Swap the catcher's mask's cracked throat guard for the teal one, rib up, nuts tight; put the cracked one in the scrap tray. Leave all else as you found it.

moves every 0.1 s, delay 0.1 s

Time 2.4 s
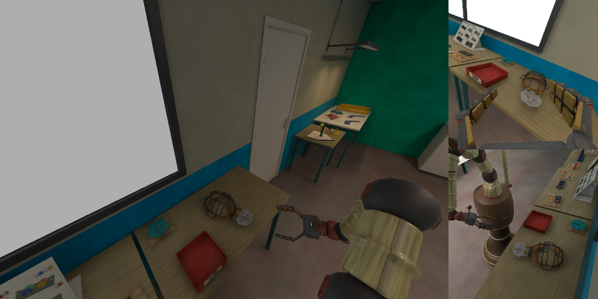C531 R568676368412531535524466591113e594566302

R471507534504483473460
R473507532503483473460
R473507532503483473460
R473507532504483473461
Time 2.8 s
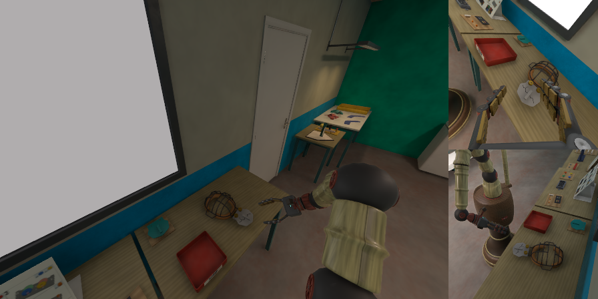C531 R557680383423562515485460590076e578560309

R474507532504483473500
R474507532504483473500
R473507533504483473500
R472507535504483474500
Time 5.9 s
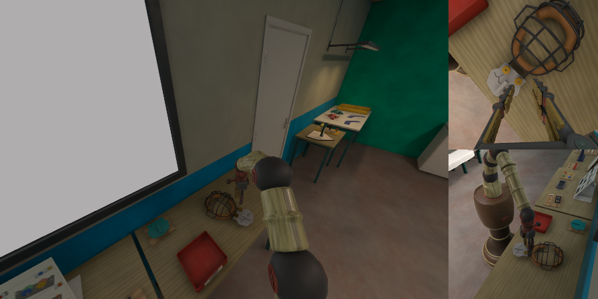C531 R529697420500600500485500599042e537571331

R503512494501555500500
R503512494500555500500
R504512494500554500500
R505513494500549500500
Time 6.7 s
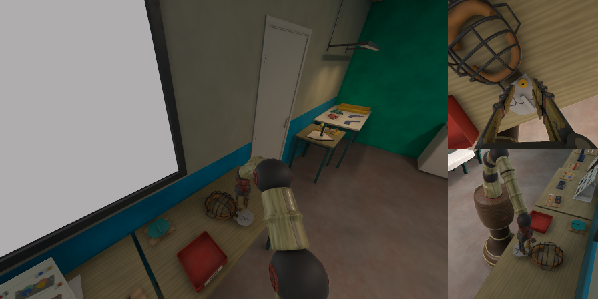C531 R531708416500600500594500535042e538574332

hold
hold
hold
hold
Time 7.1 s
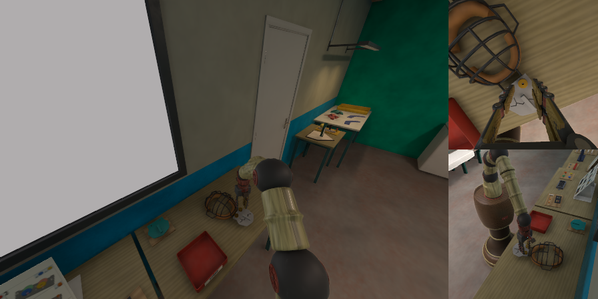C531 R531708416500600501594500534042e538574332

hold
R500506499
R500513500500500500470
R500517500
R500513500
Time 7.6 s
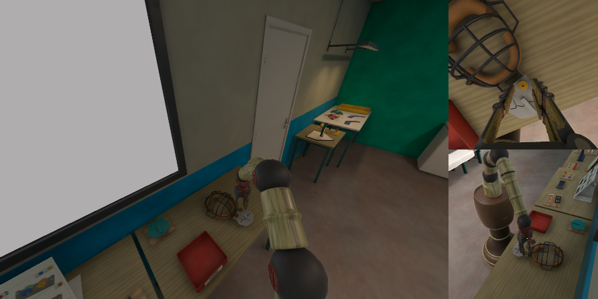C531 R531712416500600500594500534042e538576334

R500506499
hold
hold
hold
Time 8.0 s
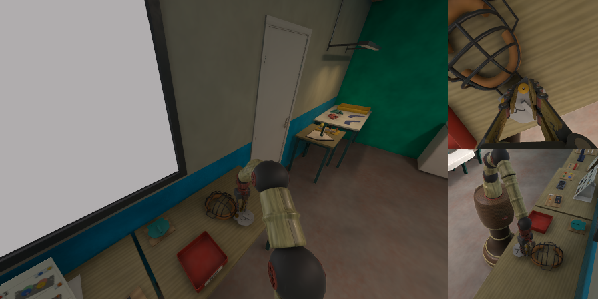C531 R531715416500600500594500534025e538578335

hold
hold
hold
hold
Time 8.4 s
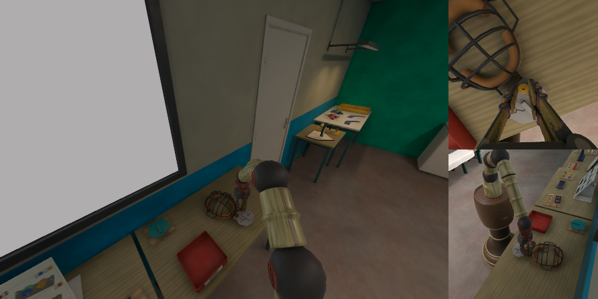C531 R531715416500600500594500534024e538578335

hold
hold
R500499499
R500500499500496500500
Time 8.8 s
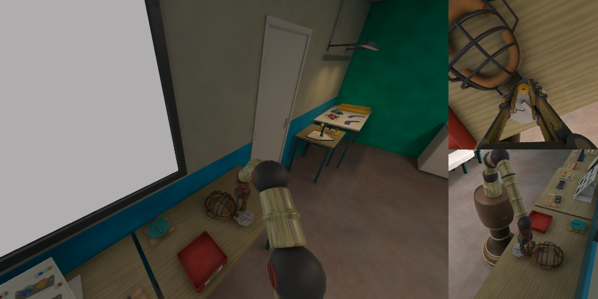C531 R531715416500600500594500534024e538578335

R500500499500477500500
R500500499500459500500
R500500499500467500500
hold
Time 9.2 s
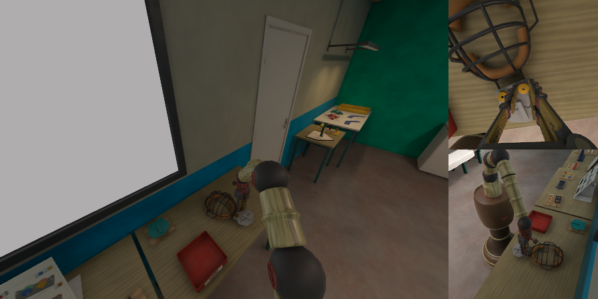C531 R531715416500600500576500566024e538578336

hold
hold
R500499499500477500508
R500499499500454500500
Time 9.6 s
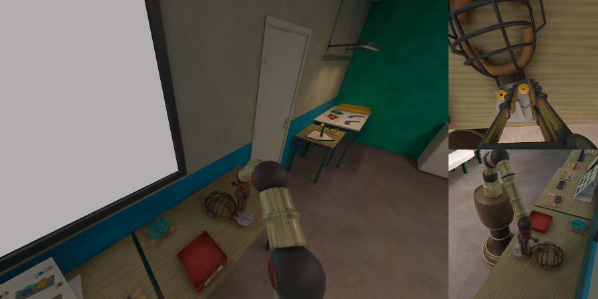C531 R531715416500600500571500571024e538578336

R500498499500444500500
R500498499500444500500
R500498499500443500500
R500498499500443501500
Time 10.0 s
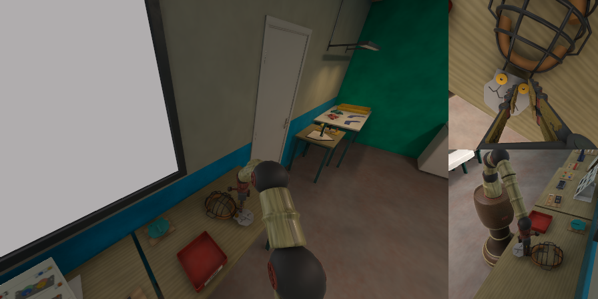C531 R531715416500600500499500600024e538578335

R500498499500444501500
R500498499500444501500
R500498499500443500500
R500498499500443500500
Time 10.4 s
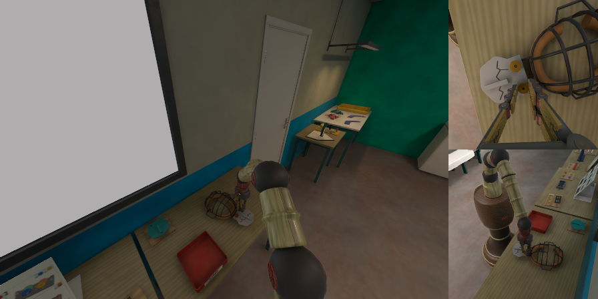C531 R531715416500600500427500568024e538578335

R499498499500443500500
R499498499500443500500
R500498499500444501500
R500498499500444501500
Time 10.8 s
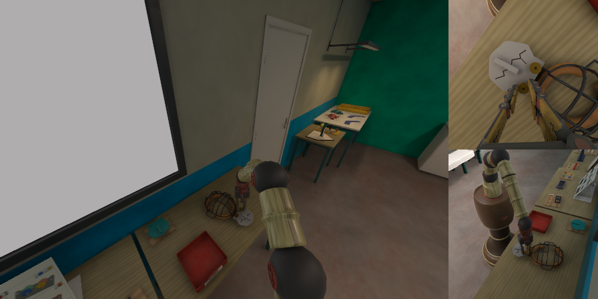C531 R531715416500600500400500493024e538578335

R500498498500443500500
R500498498500443500500
R501498498500444500500
R501498499500444500500
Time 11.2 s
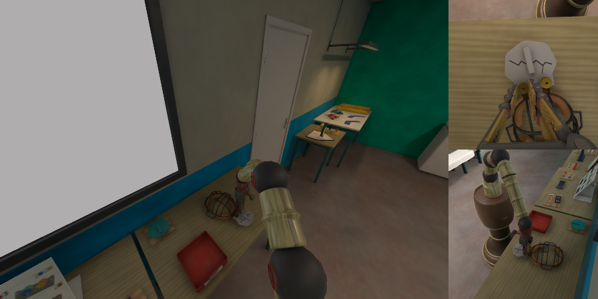C531 R531715416500600500437500423024e538578335

R501498499500443500500
R501498499500443500500
R501498499500443501500
R501498499500443501500
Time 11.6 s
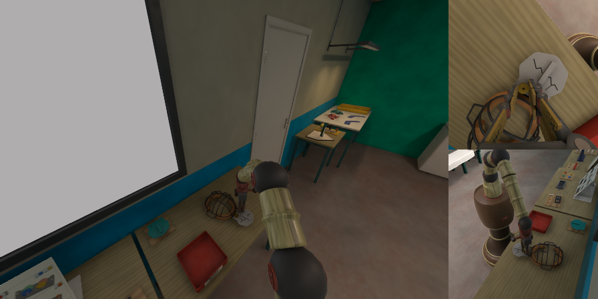C531 R531715416501600500513500401024e538578335

R501498499500443500500
R501498499500444500500
R500498499500444500500
R500498499500447500513
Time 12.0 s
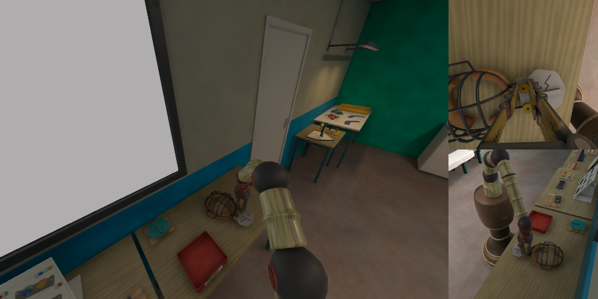C531 R531715416500600500581500441024e538578335

R500498499500463500500
R500498499500481500500
hold
hold
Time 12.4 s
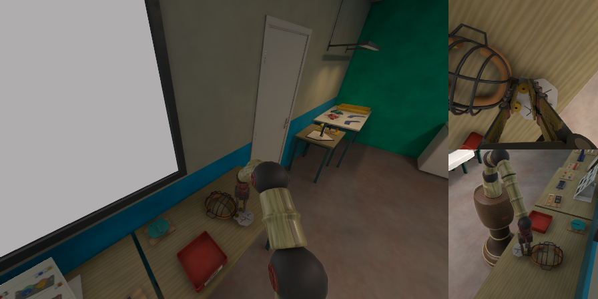C531 R531715416500600500599500483024e538578335

hold
R501499499
hold
hold
hold
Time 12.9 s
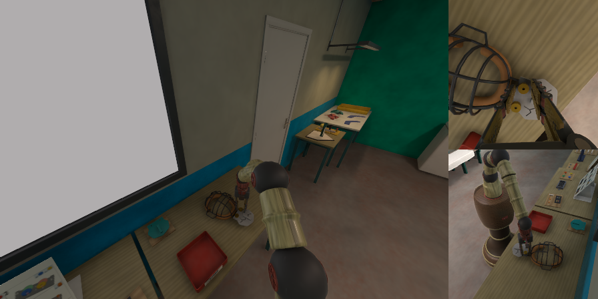C531 R531715416500600500599500483037e538578335

R500497499500522500500
R500497499500545500500
R500496499500557500500
R500496498500557500500
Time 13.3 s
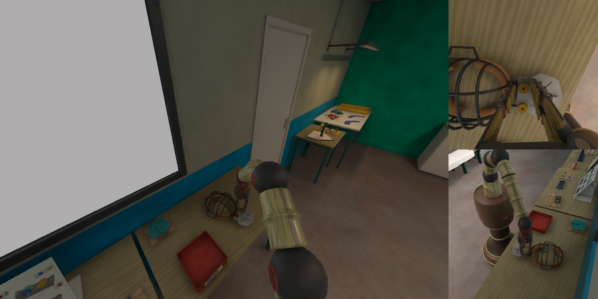C531 R531715416500600500584500445037e538578335

R500496499500557499500
R501497499500557499500
R500497499500557500500
R500498499500557500500
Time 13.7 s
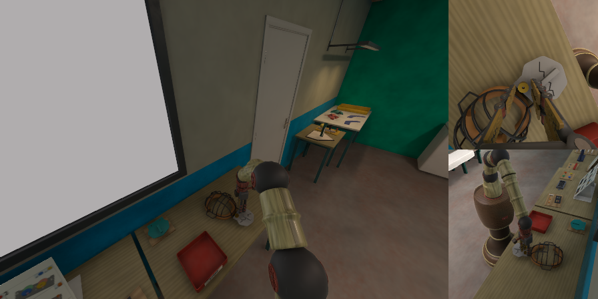C531 R531714416501600500516500401037e538578334

R501498499500557500500
R501498499500557500500
R500498499500557500500
R500498499500557499500
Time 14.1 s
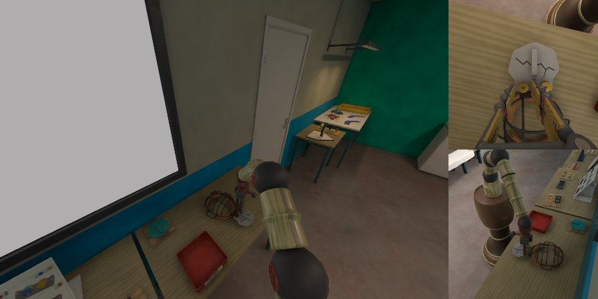C531 R531714416500600500439500421037e538578334

R500499499500557499500
R500498499500557500500
R500498499500557500500
R501498499500557500500
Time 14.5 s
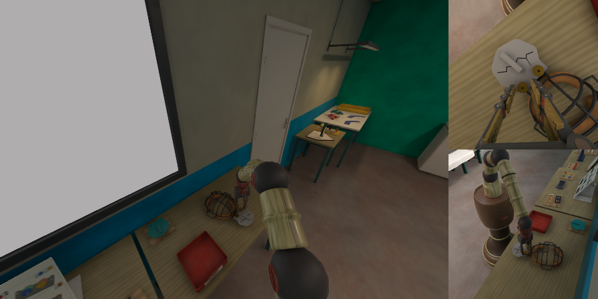C531 R531714416500600499400500491037e538578334

R501499499500557500500
R501499499500558500500
R500498499500558500500
R500498499500557500500
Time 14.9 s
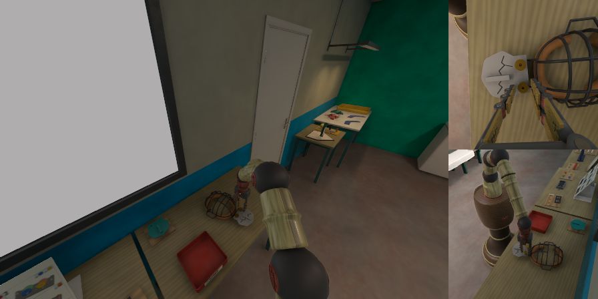C531 R531714416500600499426500567037e538578334

R500498499500557500500
R500498499500557499500
R500499499500557499500
R500500499500557500500
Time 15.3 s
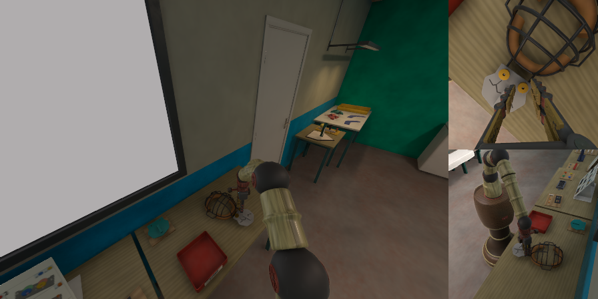C531 R531714416500600500499500600037e538578334

R501501498500557500500
R501501498500557500485
R500501499500557500500
R500500499500553500500
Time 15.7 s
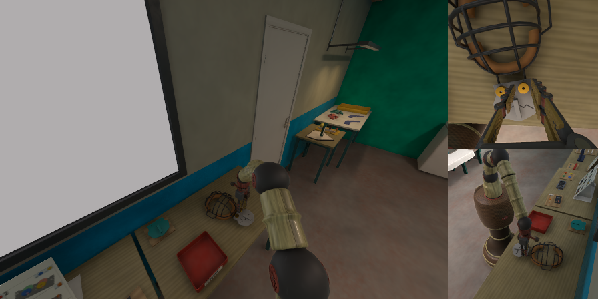C531 R531715416499600500573500569037e538578334

R500499499500534499500
hold
R500498499501502500500
hold
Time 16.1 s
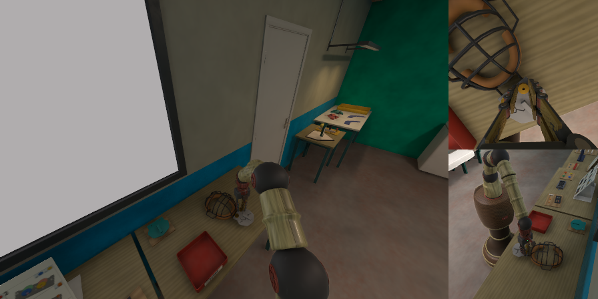C531 R531715416500600500594500535025e538579334

R500498499500500500500
R500498499500500500497
Re498500510
Re498500510
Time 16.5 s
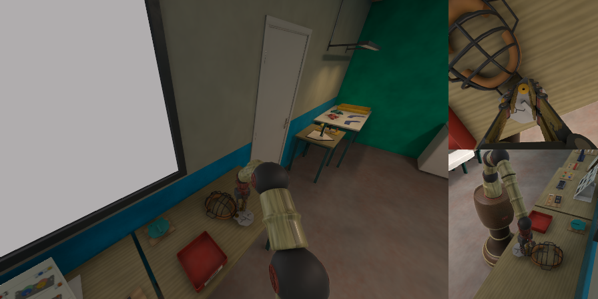C531 R531715416500600500594500534024e538579334

hold
Re498502509
Re498502509
Re498502509
Re498502509
Re498502509
Re498502509
Re498502509
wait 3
R500498499500477500500
R500498499500455500500
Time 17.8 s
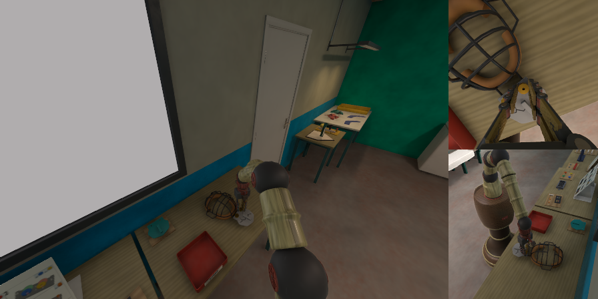C531 R531715416500600500593500537024e538578335

R500498499500444500500
R500498499500444500500
R500498499500443500500
R500498499500443501500
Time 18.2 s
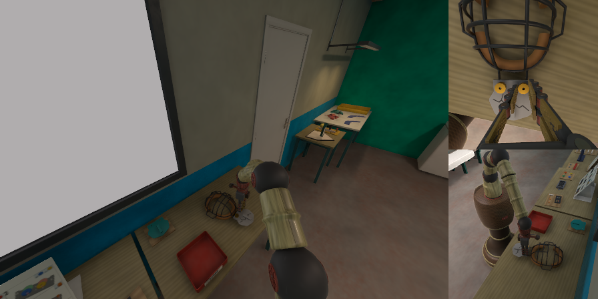C531 R531715416500600500539500592024e538578335

R500498499500443501500
R500498499500443500500
R500498499500443500500
R500498499500444500500
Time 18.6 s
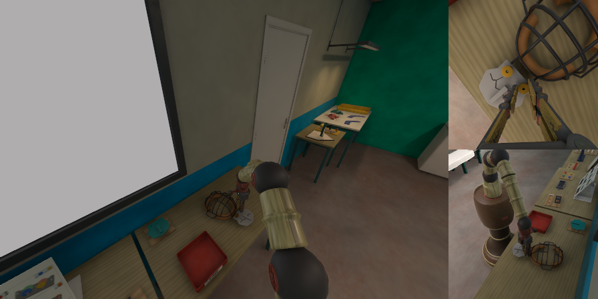C531 R531715416500600500459500591024e538578335

R500498499500444500500
R500498499500443500500
R500498499500443500500
R500498499500443501500
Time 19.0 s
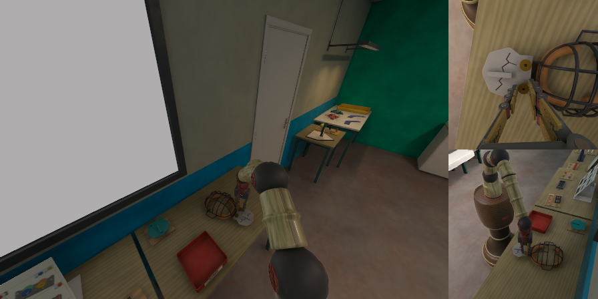C531 R531715416500600500406500533024e538579335

R499498499500443501500
R500498499500444500500
R500498499500444500500
R500498499500443500500
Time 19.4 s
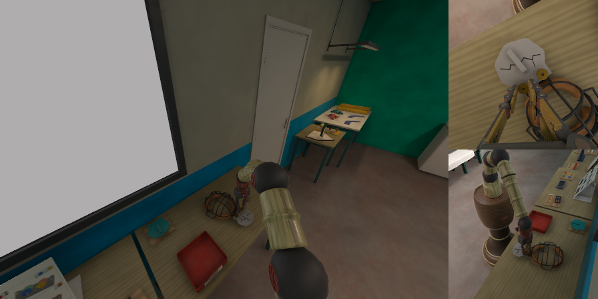C531 R531715416500600500411500454024e538579335

R500498498500443500500
R500498498500443500500
R500498498500443500500
R500498498500443500500
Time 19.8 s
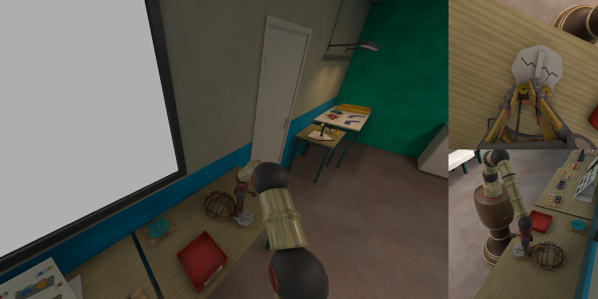C531 R531715416501600500473500404024e538579334

R501498499500444500500
R501498499500444500500
R501498499500443500500
R501498499500443500500
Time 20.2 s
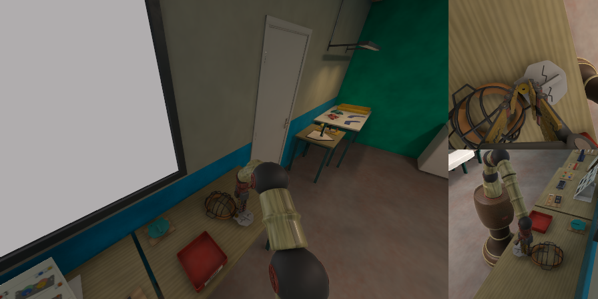C531 R531715416501600500551500414024e538579334

R501498499500443500500
R501498499500447500513
R501498499500463500500
R501498499500482500500
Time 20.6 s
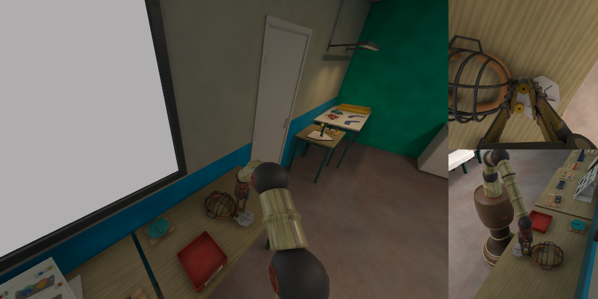C531 R531715416500600501597500474024e538578334

R501498499500494500500
hold
hold
hold
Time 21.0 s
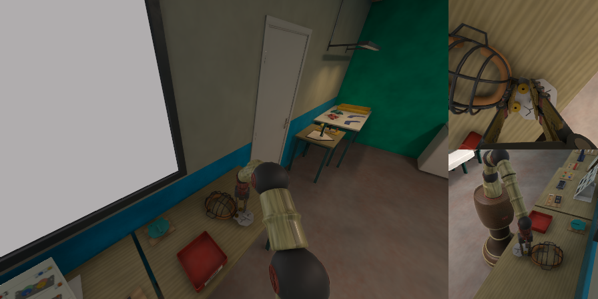C531 R531715416500600501599500483035e538578334

hold
hold
R500497499500523500500
R500496499500546500500
R500496499500556500500
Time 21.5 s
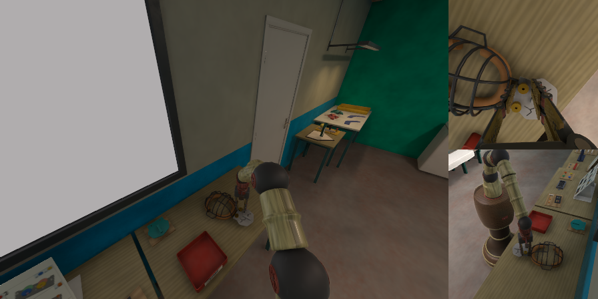C531 R531715416500600500596500472037e538578334

R500496499500557500500
R500496499500557500500
R500496499500557500500
R501497499500557500500
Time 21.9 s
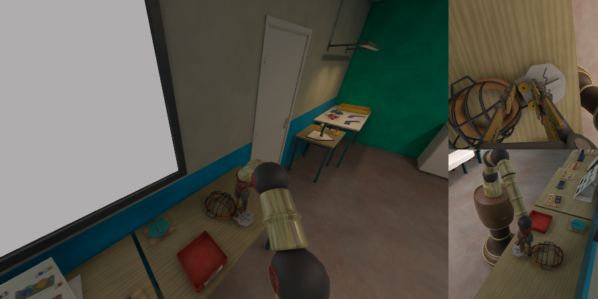C531 R531714416500600500545500411037e538578334

R501498499500557500500
R501499499500557500500
R500499499500557500500
R500498499500557500500
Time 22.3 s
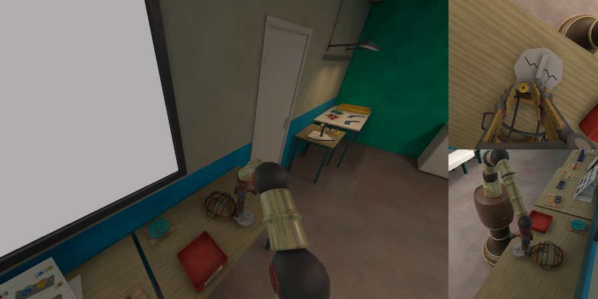C531 R531713416500600500466500406037e538578334

R500498499500557500500
R500498499500557500500
R500499499500557500500
R501498499500557500500
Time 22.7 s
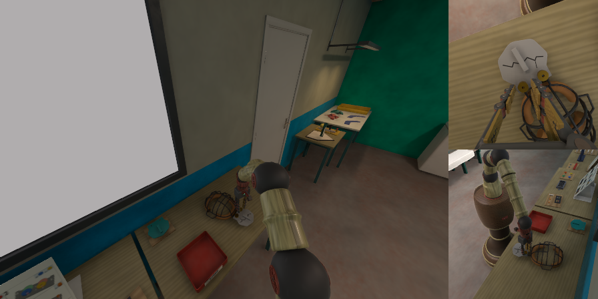C531 R531713416500600500408500461037e538578334

R501498499500557500500
R500498499500557500500
R500499499499557500500
R500498499500557500500
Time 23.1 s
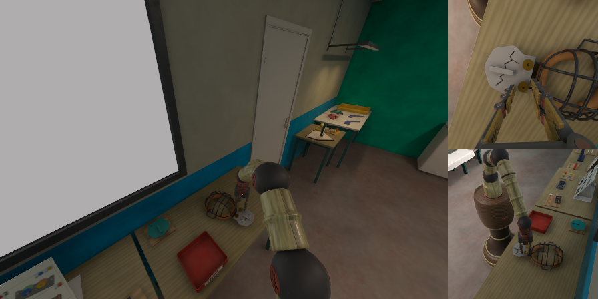C531 R531713416500600500409500541037e538578334

R501498499500557500500
R500498498500557500500
R500499498500557500500
R500500499500557500500
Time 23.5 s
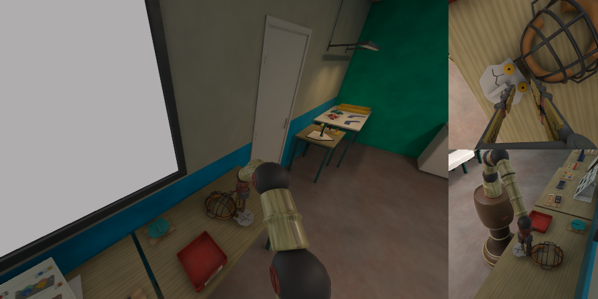C531 R531713416499600500468500595037e538578334

R500500499500557500500
R501501499500557500500
R501500499500557499485
R500500499500557500500
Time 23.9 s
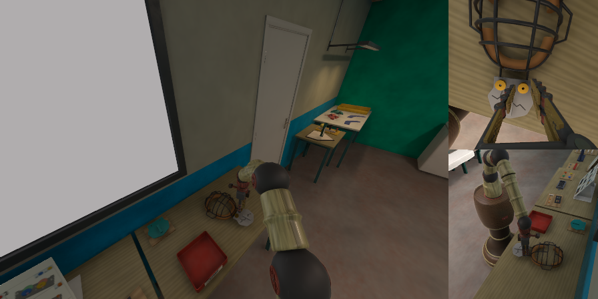C531 R531714416499600500548500588037e538578334

R500500499500554500500
R500500499500535500500
hold
R500498499500502500500
